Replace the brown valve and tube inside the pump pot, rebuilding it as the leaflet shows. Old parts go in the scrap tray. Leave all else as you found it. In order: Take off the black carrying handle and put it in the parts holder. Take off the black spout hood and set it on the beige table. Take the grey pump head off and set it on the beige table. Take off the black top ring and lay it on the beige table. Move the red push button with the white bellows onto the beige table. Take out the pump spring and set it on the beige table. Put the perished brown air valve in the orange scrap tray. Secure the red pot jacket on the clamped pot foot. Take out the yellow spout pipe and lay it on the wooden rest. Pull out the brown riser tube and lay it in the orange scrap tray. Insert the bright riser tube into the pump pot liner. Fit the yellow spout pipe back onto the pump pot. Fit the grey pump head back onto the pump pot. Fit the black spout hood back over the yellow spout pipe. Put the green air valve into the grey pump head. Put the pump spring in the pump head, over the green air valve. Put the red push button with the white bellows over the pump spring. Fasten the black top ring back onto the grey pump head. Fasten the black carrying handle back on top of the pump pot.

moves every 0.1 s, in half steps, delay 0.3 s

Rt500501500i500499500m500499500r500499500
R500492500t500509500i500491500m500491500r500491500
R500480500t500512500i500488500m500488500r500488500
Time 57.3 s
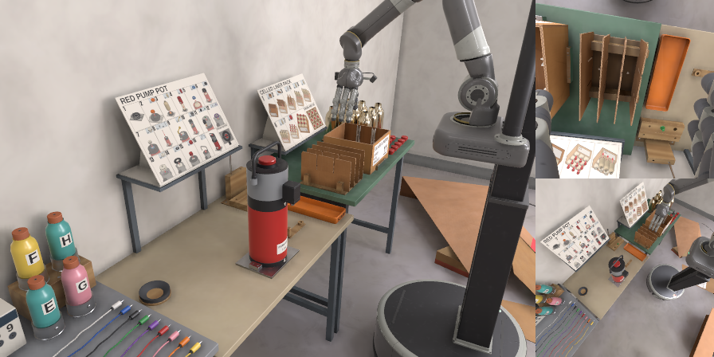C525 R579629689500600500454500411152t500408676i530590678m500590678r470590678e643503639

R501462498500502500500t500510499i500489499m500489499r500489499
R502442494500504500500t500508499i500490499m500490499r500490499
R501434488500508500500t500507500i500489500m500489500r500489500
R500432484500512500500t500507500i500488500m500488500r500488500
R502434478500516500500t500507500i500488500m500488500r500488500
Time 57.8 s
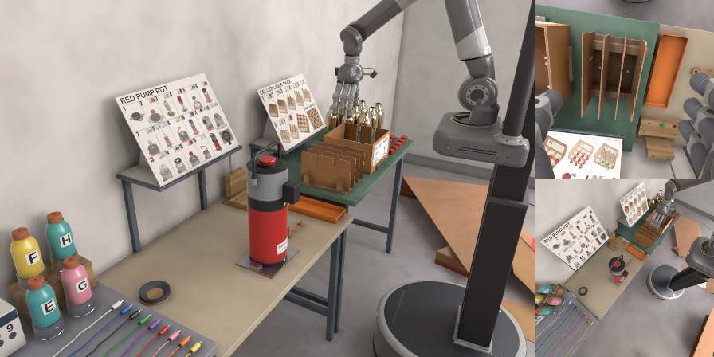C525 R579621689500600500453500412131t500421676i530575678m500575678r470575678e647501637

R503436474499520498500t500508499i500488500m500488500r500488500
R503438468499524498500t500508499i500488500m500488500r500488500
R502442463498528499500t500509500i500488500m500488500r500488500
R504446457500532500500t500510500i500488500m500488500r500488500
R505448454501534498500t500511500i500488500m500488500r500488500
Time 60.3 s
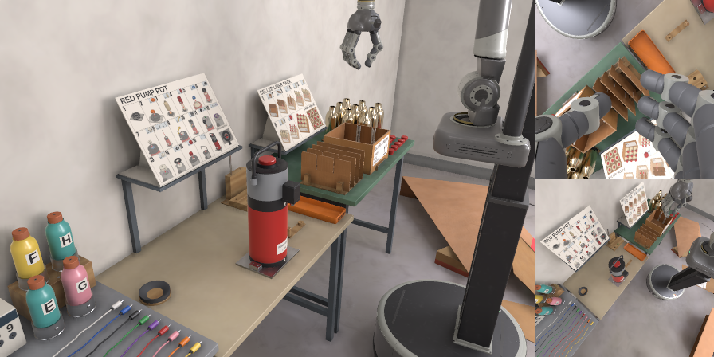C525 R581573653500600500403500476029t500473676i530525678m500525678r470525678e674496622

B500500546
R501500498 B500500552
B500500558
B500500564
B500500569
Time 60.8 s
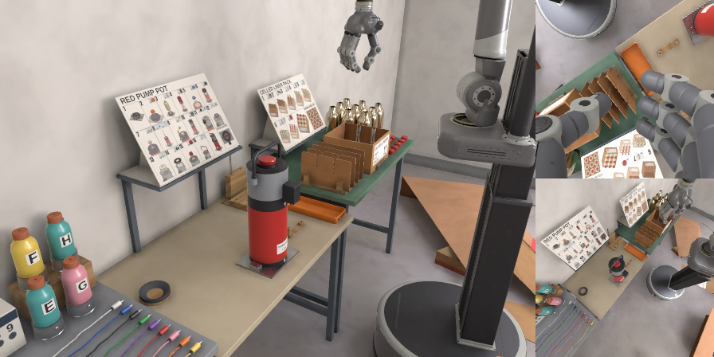C525 R576573635500600500408500461029t500473676i530525678m500525678r470525678e673496620

B500500573
R501500498 B500500576
B500500578
B500500580
B500500581
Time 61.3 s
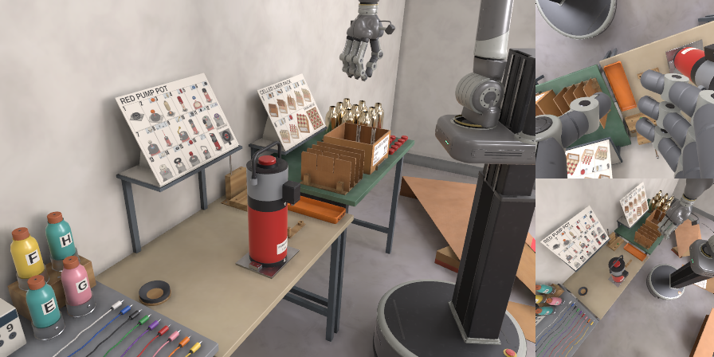C525 R575573604500600500422500438029t500473676i530525678m500525678r470525678e672496615

B500500581
B500500581
B500500580
B500500578
B500500575
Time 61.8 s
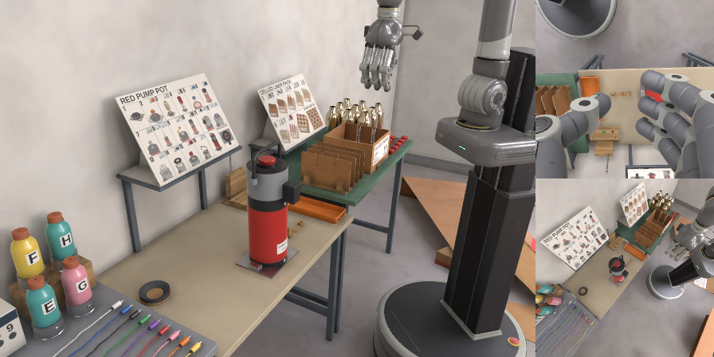C525 R583573569500600500445500417029t500473676i530525678m500525678r470525678e673496610

B500500571
B500500567
B500500562
B500500556
R498500501 B500500550
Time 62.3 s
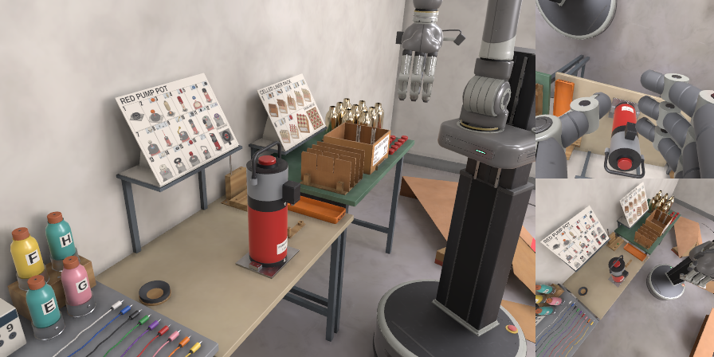C525 R600573542500600500470500405029t500473676i530525678m500525678r470525678e675496606

B500500544
B500500537
B500500529
B500500521
B500500513
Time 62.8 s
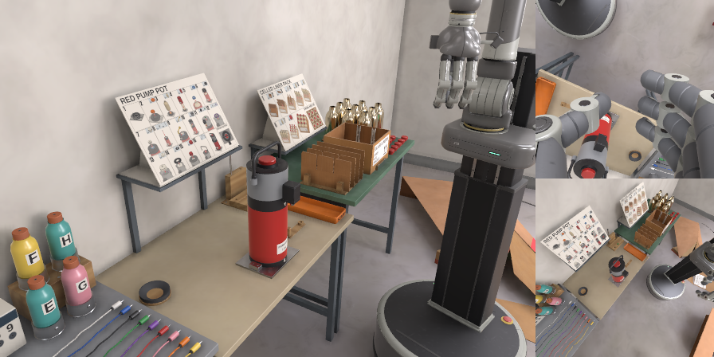C525 R615573526500600500488500401029t500473676i530525678m500525678r470525678e677496603

R498500501 B500500506
B505500501
B515500500
B526500499
B536500499
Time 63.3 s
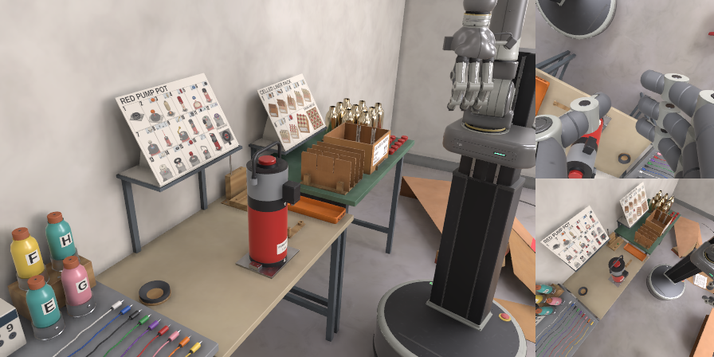C525 R619573523500600500493500400029t500473676i530525678m500525678r470525678e677496602

B545500499
B553500500
B559500500
B563500500
B565500500
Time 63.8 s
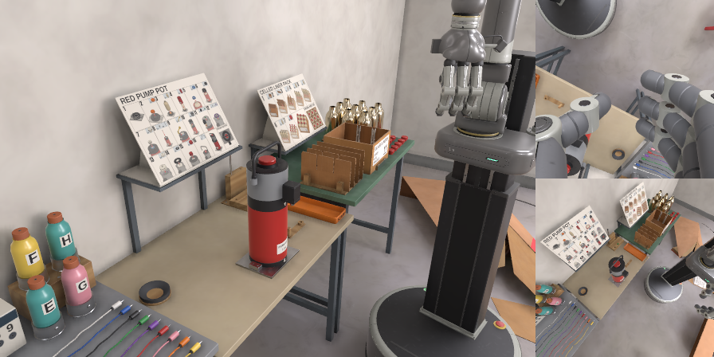C525 R604573508500600500493500400029t500473676i530525678m500525678r470525678e662496587

B565500500
B562500499
B558500499
R501498502 B553500500
B545500500
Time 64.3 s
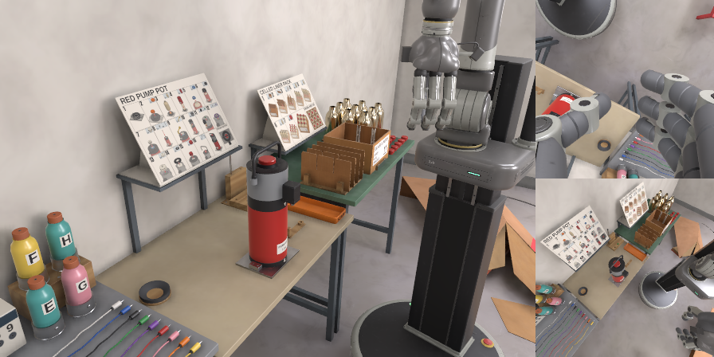C525 R579573482500600500493500400029t500473676i530525678m500525678r470525678e637496562

B536500500
B526500500
B515500500
B505500498
B500500493
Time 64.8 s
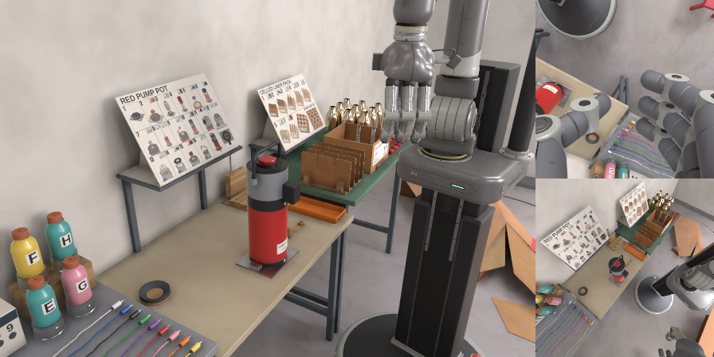C525 R562573466500600500493500400029t500473676i530525678m500525678r470525678e621496545

B499500484
B500500474
B500500464
R498500501 B500500456
B500500448
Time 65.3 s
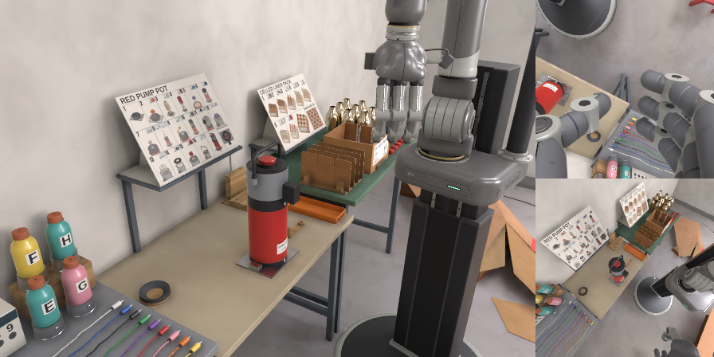C525 R558573469500600500488500401029t500473676i530525678m500525678r470525678e620496545

B500500441
B500500435
R499500502 B500500430
B500500426
B500500423
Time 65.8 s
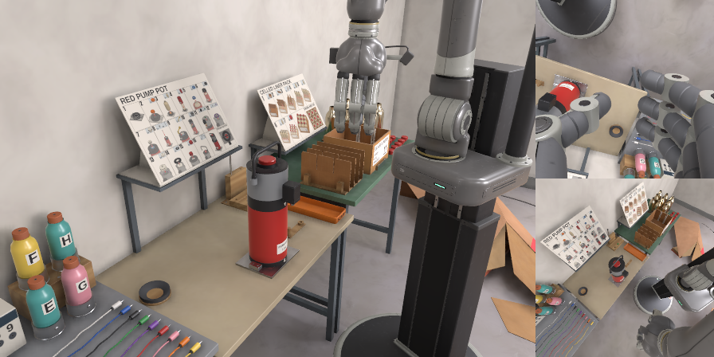C525 R541573486500600500468500405029t500473676i530525678m500525678r470525678e618496548

B500500421
B500500421
B500500421
B500500423
B500500426
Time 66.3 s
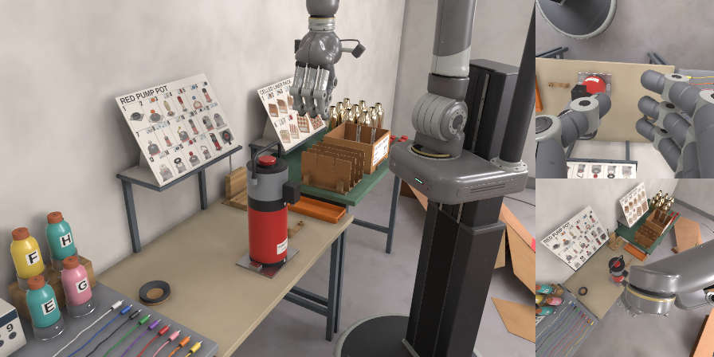C525 R524573516500600500441500419029t500473676i530525678m500525678r470525678e616496552

B500500430
B500500435
B500500442
B500500449
B500500457
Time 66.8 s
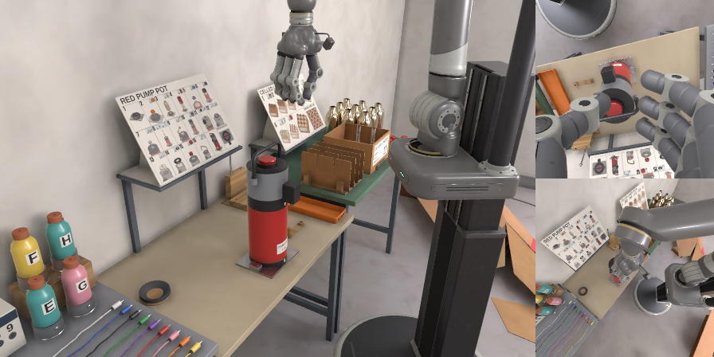C525 R518573547500600500421500438029t500473676i530525678m500525678r470525678e616496557

R501500498 B500500465
B500500474
B500500484
R501500498 B500500493
hold
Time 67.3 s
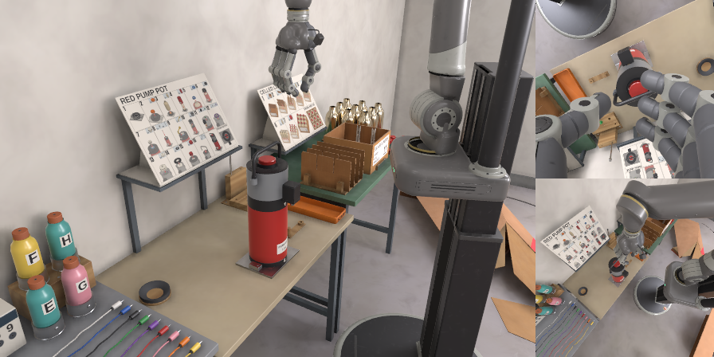C525 R518573565500600500413500451029t500473676i530525678m500525678r470525678e616496560

hold
hold
R500504500
R500514500e500514500
R500530500e500532500
R500544500e500542500
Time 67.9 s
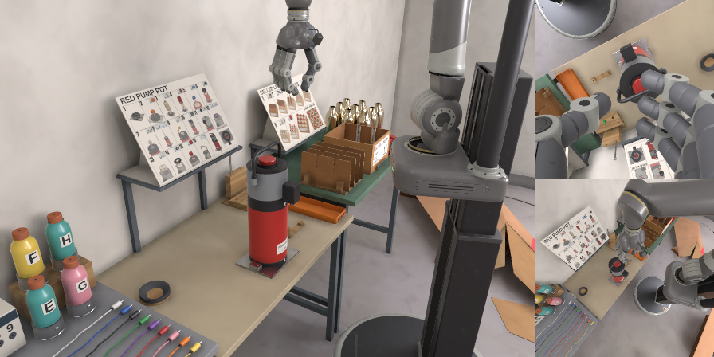C525 R518573566500600500412500452029t500473676i530525678m500525678r470525678e616496560

R500552500e500542500
R500548500e500540500
R500542500e500540500
R499538502e500540500
R501538502e500540500
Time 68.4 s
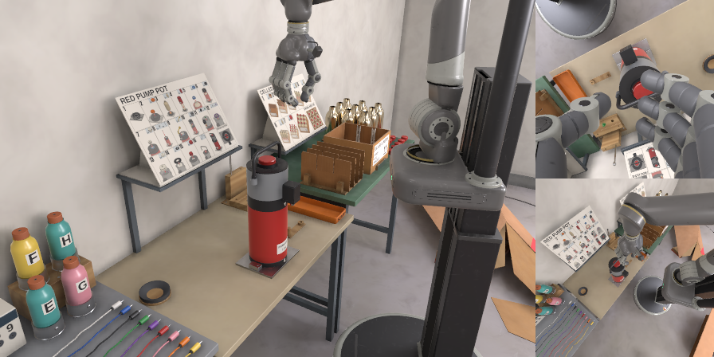C525 R518584566500600500412500452029t500473676i530525678m500525678r470525678e616506560

R500534500e502540501
R500524500e502538501
hold
hold
hold
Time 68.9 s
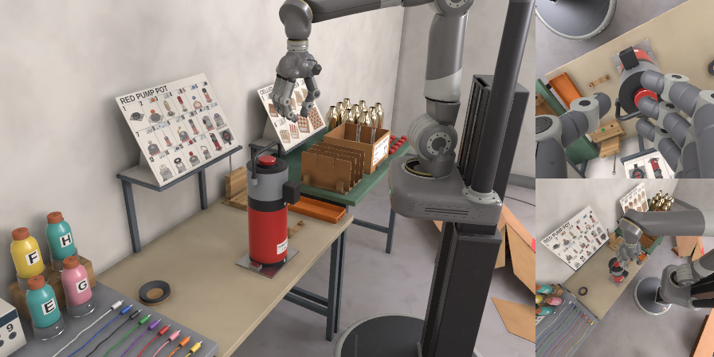C525 R518594566500600500412500452029t500473676i530525678m500525678r470525678e616517560

hold
hold
R498504501499506502500
R493506502500514506500
R487512503500526515500
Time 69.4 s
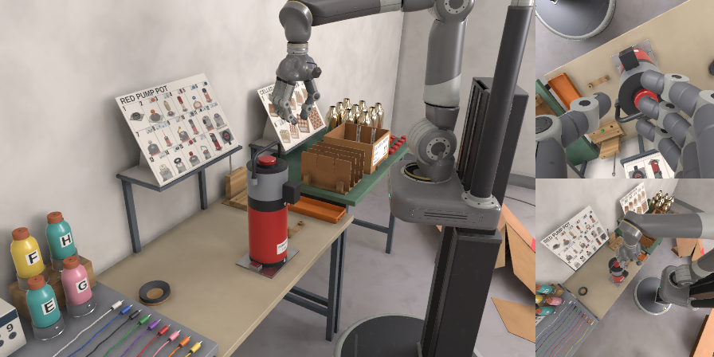C525 R518595566500600500412500452029t500473676i530525678m500525678r470525678e616517560

R482520503500536521500
R478524504499544525500
R474526505501550527500
R472526505501552527500
R474528505501552527500
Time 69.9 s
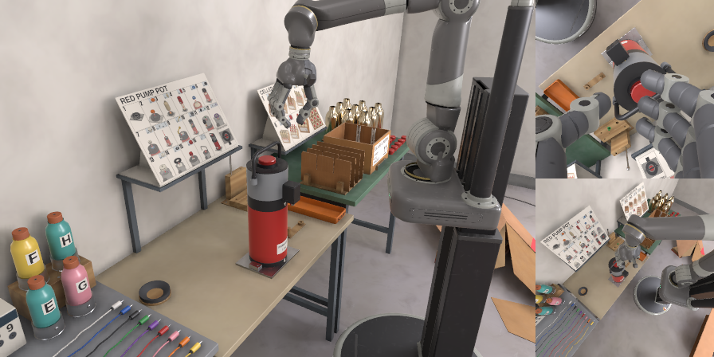C525 R513599567486599502403487478029t500473676i530525678m500525678r470525678e620517560

R472528505500552529500
R472528505502550530500
R474528503503548528500
R474528503501544525500
R474534505500534521500
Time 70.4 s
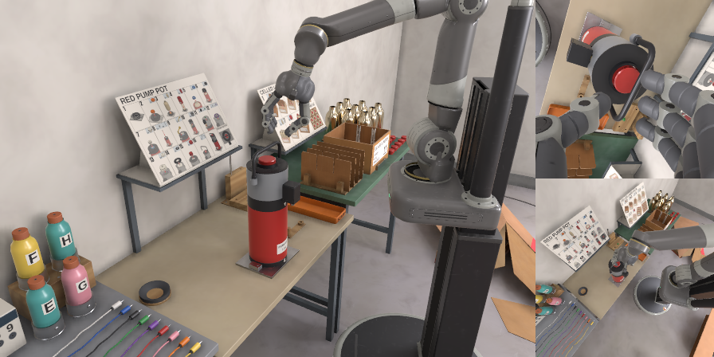C525 R505606569466593516411463525030t500472676i530525678m500525678r470525678e624517558

R475538510501520513500
R481534509500510506500
R488526507
R495514505
hold
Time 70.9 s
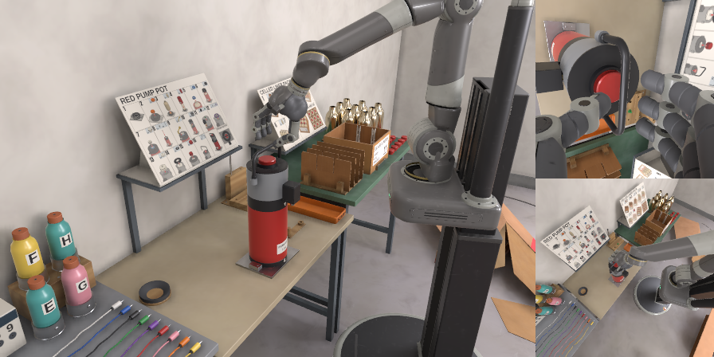C525 R498615571458587527427451547030t500472676i530525678m500525678r470525678e618517557

hold
hold
R498506501
R495514505
R490522507
R488524507
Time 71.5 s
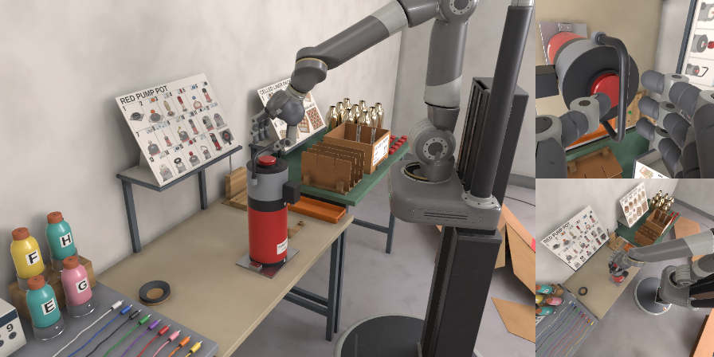C525 R497617572458587527427450547030t500472676i530525678m500525678r470525678e616517558

R490522507
R492516506
hold
hold
hold
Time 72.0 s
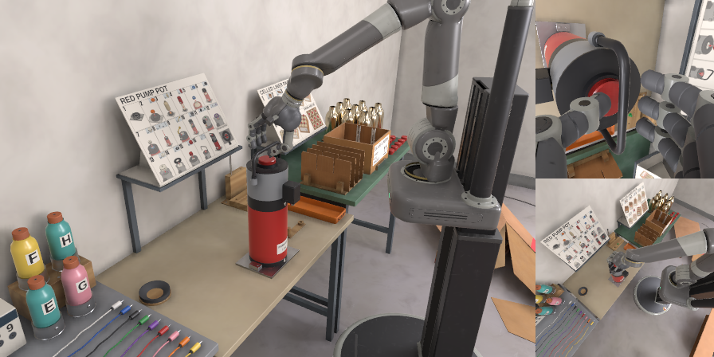C525 R495623574458587527427450547030t500472676i530525678m500525678r470525678e611517558

hold
R500500500
hold
Rt500504500i500496500m500496500r500496500
Rt500505500
Rt500505500i500495500m500495500r500495500
Rt500505500i500495500m500495500r500495500
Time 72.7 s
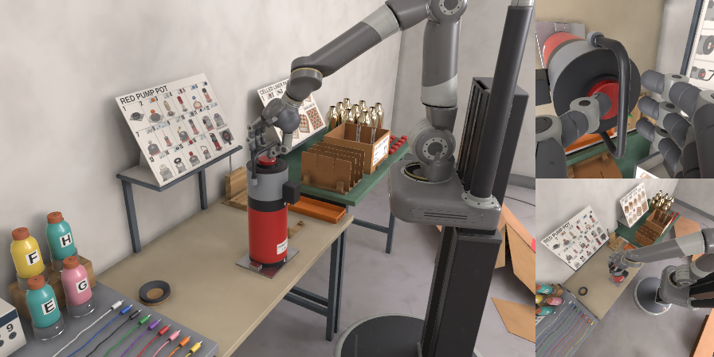C525 R494623574458587527427450547028t500473676i530525678m500525678r470524678e611517558

Rt500505500i500496500m500496500r500496500
Rt500505500i500495500m500495500r500495500
Rt500505500i500495500m500495500r500495500
Rt500501500i500495500m500495500r500495500
Ri500495500m500495500r500495500
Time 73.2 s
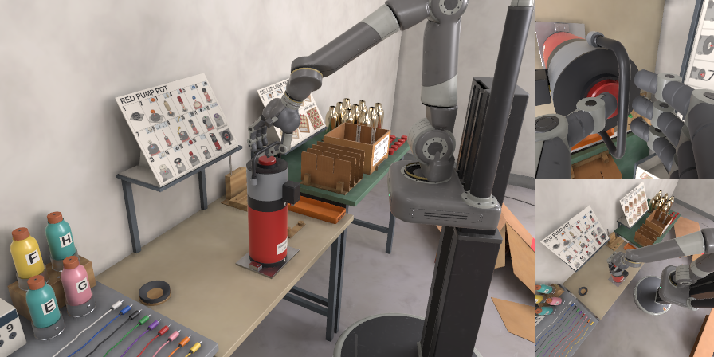C525 R494623574458587527427450547014t500480676i530517678m500517678r470517678e611517558

Rt500499500i500499500m500499500r500499500
Rt500513495i500496498m500496498r500496498
Rt500524489i500491495m500491495r500491495
Rt500531484i500486494m500486494r500486494
Rt500529485m500485494r500485494
Ri500486494
